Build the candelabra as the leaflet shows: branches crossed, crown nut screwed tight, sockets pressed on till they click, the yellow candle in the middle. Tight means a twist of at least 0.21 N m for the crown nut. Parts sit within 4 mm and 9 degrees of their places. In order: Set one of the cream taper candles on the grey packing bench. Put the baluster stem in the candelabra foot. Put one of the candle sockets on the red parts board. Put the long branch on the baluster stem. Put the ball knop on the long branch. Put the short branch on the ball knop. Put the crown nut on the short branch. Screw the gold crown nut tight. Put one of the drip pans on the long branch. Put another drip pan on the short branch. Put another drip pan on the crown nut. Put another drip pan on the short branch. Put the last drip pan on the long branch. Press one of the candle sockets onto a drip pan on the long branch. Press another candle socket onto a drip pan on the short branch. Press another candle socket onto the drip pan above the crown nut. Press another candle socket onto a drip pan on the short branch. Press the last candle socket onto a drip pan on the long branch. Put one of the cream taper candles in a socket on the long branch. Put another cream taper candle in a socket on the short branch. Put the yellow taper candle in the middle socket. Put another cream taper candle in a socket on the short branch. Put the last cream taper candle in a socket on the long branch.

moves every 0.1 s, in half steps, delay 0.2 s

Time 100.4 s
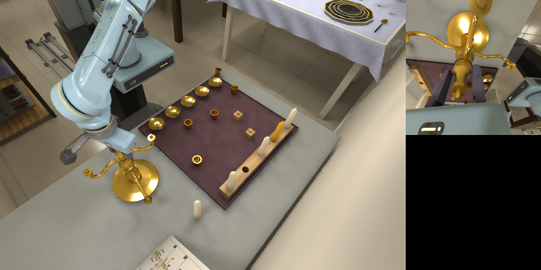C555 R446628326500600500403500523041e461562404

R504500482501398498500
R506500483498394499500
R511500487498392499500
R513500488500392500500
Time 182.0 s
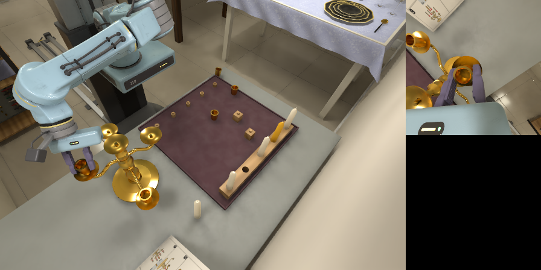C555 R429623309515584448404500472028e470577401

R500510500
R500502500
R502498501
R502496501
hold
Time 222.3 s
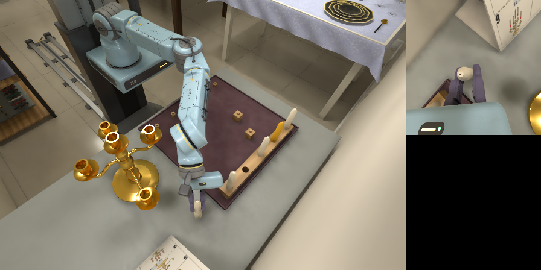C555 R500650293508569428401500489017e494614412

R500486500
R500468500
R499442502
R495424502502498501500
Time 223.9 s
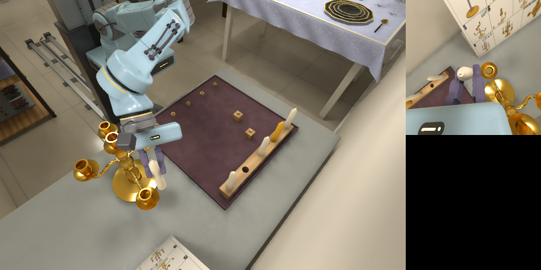C555 R478607299522570432405500469017e484579413

hold
hold
hold
R479502492e495508490
R458504486497500501500e487506482
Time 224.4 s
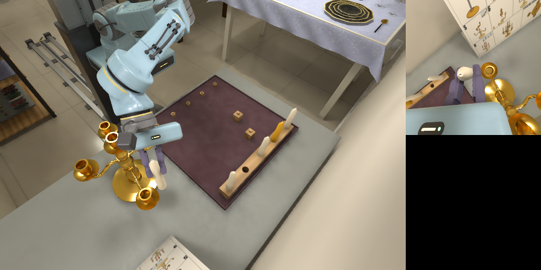C555 R478607299522570432405500469017e484579413

R451506483e482500480
R458506486
R473512492
R489518496
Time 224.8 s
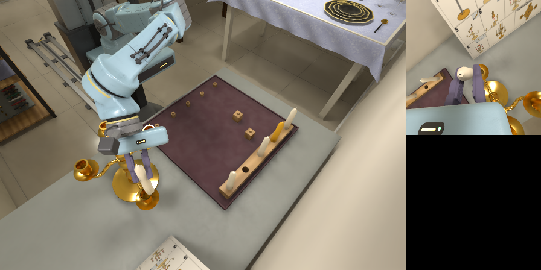C555 R469608296522569431405499469017e481580409

R498520499
R498520499
R500520500
R500522500
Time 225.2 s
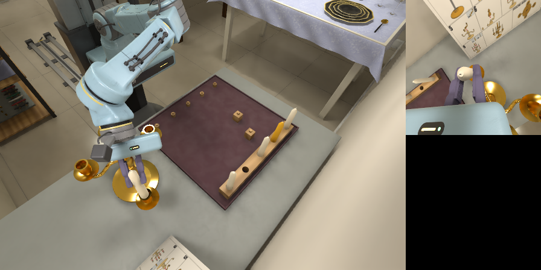C555 R468612295522569431405500469017e481581408

R500520500
R500516500
R500510500
hold
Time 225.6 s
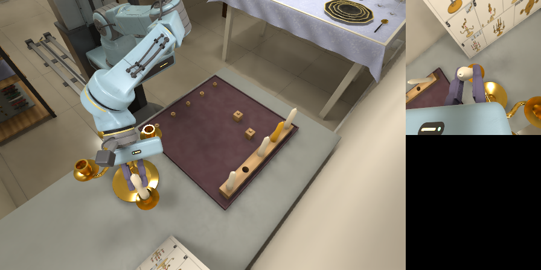C555 R468616295522569431405500469017e482583408

hold
R500504500502500501514
hold
R500504500499500502500
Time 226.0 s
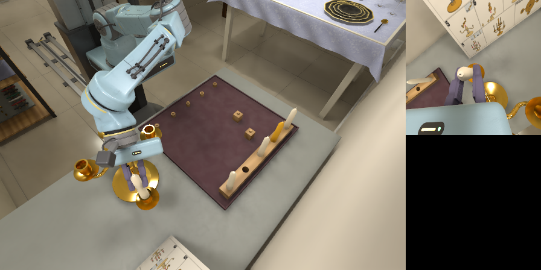C555 R468616295522569431405500469018e482583408

hold
R496494505500500500500
R491484514
R490468526
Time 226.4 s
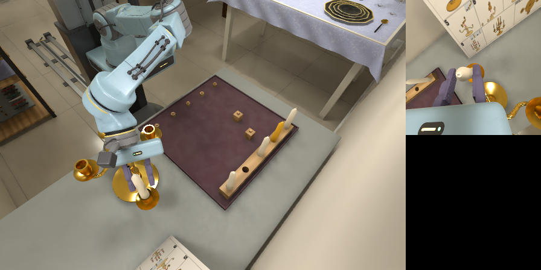C555 R467616296521569431405499469031e482583408

R493454540
R502456539500498500505e511470532
R512468526500496500500e509482522
R523486513500496500500e509492516
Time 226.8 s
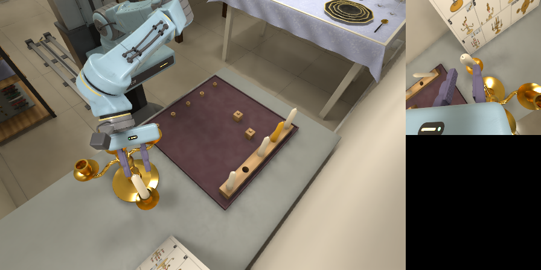C555 R466608303522569431405499469031e484576414

R534496513500496500497e513500516
R552512515500494500500
R568532519502492501500
R579546523502488501500
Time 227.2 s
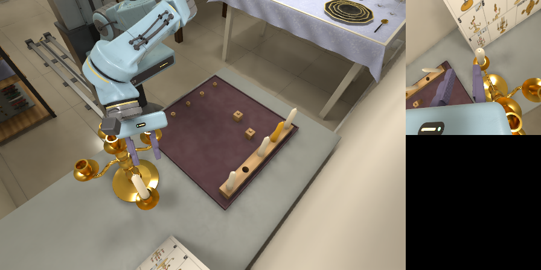C555 R474607306525569432406499465033e487576418

R584554526500484500500
R585560524500484500500
R581560522500486500500e532540523
R579562523501486498500e529542520
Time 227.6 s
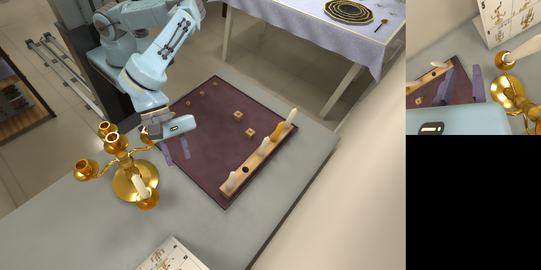C555 R492618311531570435410499456033e494582424

R581562524501486498500e526540521
R577560523500488500500
R573558521500488500500
R559548518500490500500
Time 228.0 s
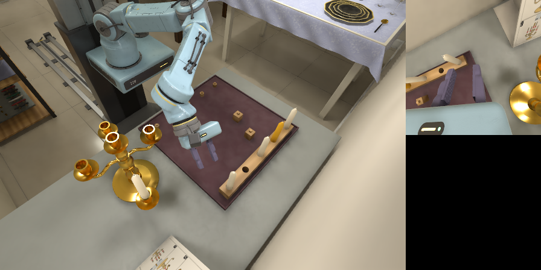C555 R509632316538570439415500447033e500591428

R542534514500492500500
R522518508
R509506504
hold
